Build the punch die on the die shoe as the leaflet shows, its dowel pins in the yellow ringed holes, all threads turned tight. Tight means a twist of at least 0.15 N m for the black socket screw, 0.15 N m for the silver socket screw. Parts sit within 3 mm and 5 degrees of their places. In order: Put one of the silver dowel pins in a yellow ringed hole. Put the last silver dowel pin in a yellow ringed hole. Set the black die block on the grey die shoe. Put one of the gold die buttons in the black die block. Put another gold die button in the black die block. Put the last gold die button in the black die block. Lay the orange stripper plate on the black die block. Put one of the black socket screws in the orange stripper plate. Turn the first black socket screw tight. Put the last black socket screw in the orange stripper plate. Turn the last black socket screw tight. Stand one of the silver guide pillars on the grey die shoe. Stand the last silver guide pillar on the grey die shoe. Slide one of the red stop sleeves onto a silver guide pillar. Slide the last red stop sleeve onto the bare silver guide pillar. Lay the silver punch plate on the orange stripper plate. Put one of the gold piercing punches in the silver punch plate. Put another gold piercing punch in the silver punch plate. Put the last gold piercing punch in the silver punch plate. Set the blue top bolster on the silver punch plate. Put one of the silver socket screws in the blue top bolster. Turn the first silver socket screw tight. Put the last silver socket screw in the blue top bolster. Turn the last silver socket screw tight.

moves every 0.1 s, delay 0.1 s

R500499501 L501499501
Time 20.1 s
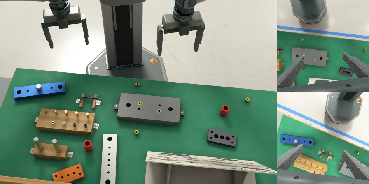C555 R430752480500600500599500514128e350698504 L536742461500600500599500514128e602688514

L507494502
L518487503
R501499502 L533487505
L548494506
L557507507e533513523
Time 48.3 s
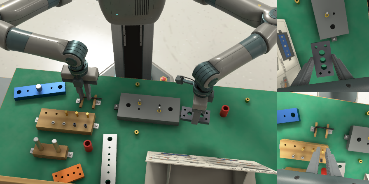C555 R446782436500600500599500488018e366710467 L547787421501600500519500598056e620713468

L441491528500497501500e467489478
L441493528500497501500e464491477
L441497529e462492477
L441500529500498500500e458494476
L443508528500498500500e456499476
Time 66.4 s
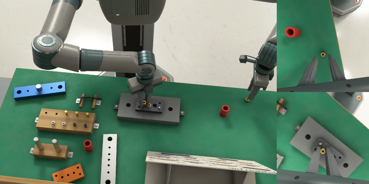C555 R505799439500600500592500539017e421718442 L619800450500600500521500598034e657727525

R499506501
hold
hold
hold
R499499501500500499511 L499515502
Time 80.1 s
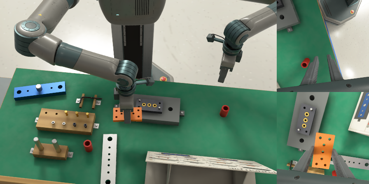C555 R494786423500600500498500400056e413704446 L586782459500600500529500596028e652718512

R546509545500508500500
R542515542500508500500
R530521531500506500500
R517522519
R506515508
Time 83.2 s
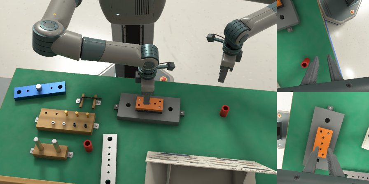C555 R504787436499600500504500400026e421702446 L586782459500600500529500596028e652718511

R456485485500478500500e460501506
R454489485500478500500e459503507
R454492485500478500500e460505508
R453495485500478500500e460507509
R453496485500478500500e462508510
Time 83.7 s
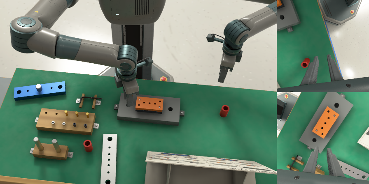C555 R483782429500600499539499408026e403703449 L586782459500600500529500596028e652718512

R453498484500478500500e462509511
R453499484500478500500e465510511
R453501485500478501500e465510512
R453503485500478501500e468511512
R453505485500478501500e469510513
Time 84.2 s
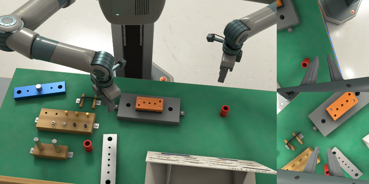C555 R466782423500600500564500423026e387707455 L586782459500600500529500596028e652718512

R454508484500478500500
R455512485500478500500
R458516487500478500500
R466519490500481501500
R477519493500485501500
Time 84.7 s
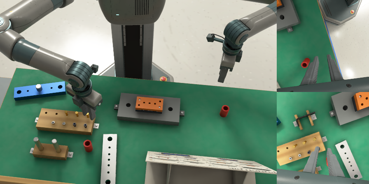C555 R448788416500600500585500447026e374713460 L585782459500600500529500596028e652718512

R488514497500491501500
hold
R498501500499498500500
hold
hold
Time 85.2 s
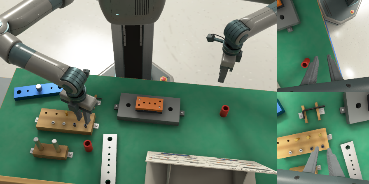C555 R445791415500600500589500455026e373715461 L586782459500600500529500596028e652718512

hold
R500516501
R500531502
R499537502
R499528501500501500500
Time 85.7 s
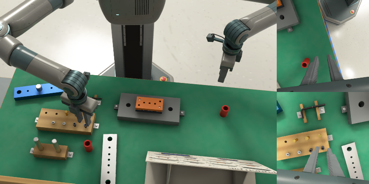C555 R445799415500600500589500455026e373720460 L586782459500600500529500596028e652718512

R499515501
hold
hold
R499500501500500499474
hold
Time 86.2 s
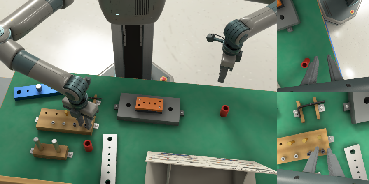C555 R445803416500600500589500454021e373722460 L586782459500600500529500596028e652718512

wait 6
R500500501
hold
hold
R500489501e503492499
R500478501
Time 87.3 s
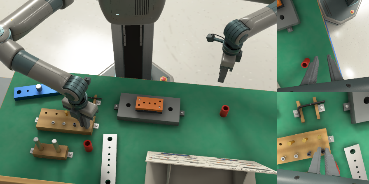C555 R445802415500600500589500454012e373722460 L585782459500600500529500596028e652718512

R500464501
R501457502500499500500
R509454504500493501500
R519455507500487501500
R532463512500481501500
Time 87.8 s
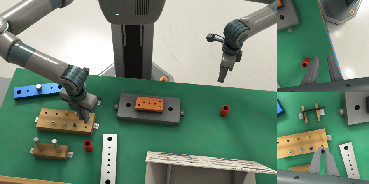C555 R447786416500600500592500460012e375713460 L585782459500600500529500596028e652718512

R542471515500479500500e530482486
R548479518500477500500
R552483519500477499500
R553488520500477499500
R553490519500477499500
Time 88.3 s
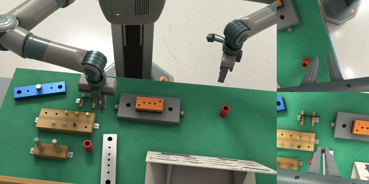C555 R470777424500600500600500495012e388707454 L586782459500600500529500596028e652718512

R553493520501477500500e544494484
R554495520501477500500
R554497520500477500500
R554498519500477499500
R553500519500477499500
